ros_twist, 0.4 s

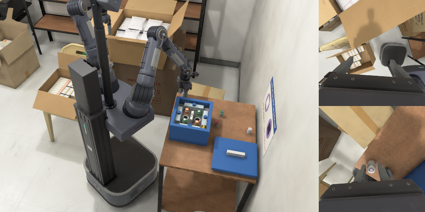R 433 -200 38, 0 0 -100, -26 -97 0, 35. L 311 456 292, 0 0 -100, 0 -100 0, 110. Base. Camera -754 -1111 1436, 51 48 -72, 71 -71 2

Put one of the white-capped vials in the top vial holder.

right_twist: {linear: {x: -0.001, y: 0.001, z: 0.000}, angular: {x: 0.00, y: 0.00, z: 0.00}}
right_gripper: {position: 0.015}
left_twist: {linear: {x: 0.000, y: 0.000, z: 0.000}, angular: {x: 0.00, y: 0.00, z: 0.00}}
left_gripper: {position: 0.110}
cmd_vel: {linear: {x: 0.000, y: 0.000}, angular: {z: 0.000}}
